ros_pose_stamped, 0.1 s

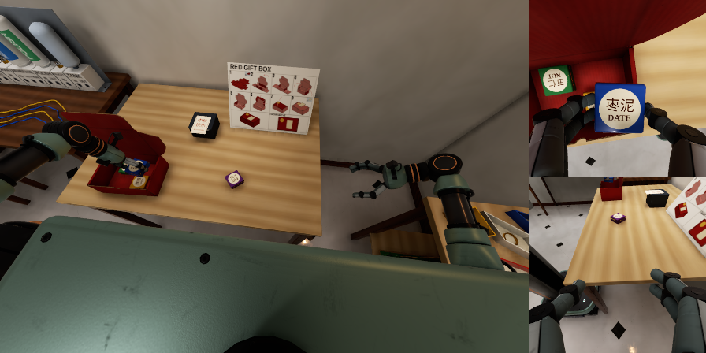R 440 -292 152, 2 81 -59, 100 -2 1, 90, tips 0 -54 146, 12 53 147, -12 53 147. L 413 562 131, 15 -9 -98, -16 -99 6, 61, tips 0 42 145, 12 -36 147, -12 -36 146. Base. Camera 116 8 738, 46 5 -89, 12 -99 0
right_pose: {position: {x: 0.4396, y: -0.2918, z: 0.1525}, orientation: {x: -0.633, y: -0.628, z: -0.327, w: 0.314}}
right_gripper: {position: 0.0899}
right_thumb: {thumb_x: 0.0000, thumb_y: -0.0540, thumb_z: 0.1457}
right_index: {index_x: 0.0115, index_y: 0.0531, index_z: 0.1469}
right_middle: {middle_x: -0.0115, middle_y: 0.0529, middle_z: 0.1469}
left_pose: {position: {x: 0.4130, y: 0.5624, z: 0.1314}, orientation: {x: 0.993, y: -0.077, z: 0.078, w: 0.038}}
left_gripper: {position: 0.0606}
left_thumb: {thumb_x: 0.0000, thumb_y: 0.0417, thumb_z: 0.1454}
left_index: {index_x: 0.0115, index_y: -0.0363, index_z: 0.1466}
left_middle: {middle_x: -0.0115, middle_y: -0.0358, middle_z: 0.1465}
base: {forward: 0.0000, left: 0.0000, turn_left: 0.000}

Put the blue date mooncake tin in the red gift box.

right_pose: {position: {x: 0.4395, y: -0.2919, z: 0.1525}, orientation: {x: -0.633, y: -0.627, z: -0.327, w: 0.314}}
right_gripper: {position: 0.0904}
right_thumb: {thumb_x: 0.0000, thumb_y: -0.0537, thumb_z: 0.1454}
right_index: {index_x: 0.0115, index_y: 0.0535, index_z: 0.1468}
right_middle: {middle_x: -0.0115, middle_y: 0.0535, middle_z: 0.1466}
left_pose: {position: {x: 0.4016, y: 0.6223, z: 0.1290}, orientation: {x: 0.995, y: -0.031, z: 0.090, w: 0.019}}
left_gripper: {position: 0.0457}
left_thumb: {thumb_x: 0.0000, thumb_y: 0.0244, thumb_z: 0.1432}
left_index: {index_x: 0.0115, index_y: -0.0234, index_z: 0.1447}
left_middle: {middle_x: -0.0115, middle_y: -0.0219, middle_z: 0.1444}
base: {forward: 0.0000, left: 0.0001, turn_left: 0.000}
